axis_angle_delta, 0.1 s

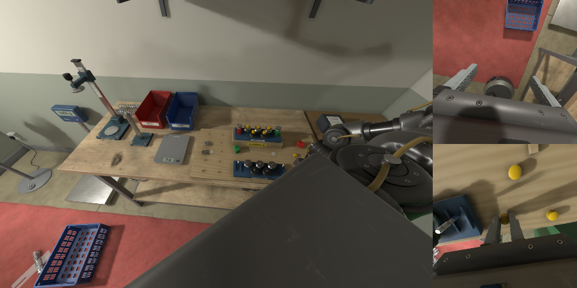R 153 -568 35, 1 0 -100, -62 -79 -1, 19. L 446 758 215, 2 1 -100, 79 -61 1, 110. Base. Head -32 52. Camera 89 -41 702, 54 -33 -78, -54 -84 -1

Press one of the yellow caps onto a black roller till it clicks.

right position: 1.8 2.4 2.6; rotation: 0.40 0.83 0.38 0.1; gripper: 0.9
left position: -0.3 0.0 -0.2; rotation: 0.06 1.00 0.01 0.3
